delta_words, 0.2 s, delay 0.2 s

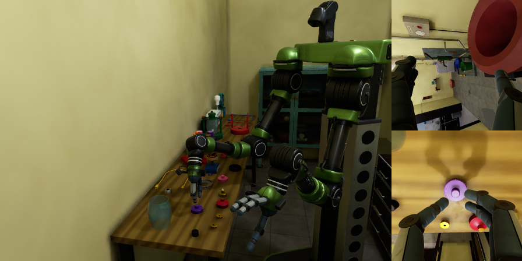R -30 621 1108, 0 100 1, 19 -1 98, 26, tips 0 -22 146, 12 21 146, -12 21 147. L 106 459 642, -71 33 -62, 25 94 22, 126, tips 0 75 145, 12 -74 147, -12 -74 147. Base. Camera 690, -1 28 96, 100 5 0

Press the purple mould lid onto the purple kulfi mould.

R down 1 near 7 ccw 1 close 1t500501499i500500500m500500500 L right 0 B500500500
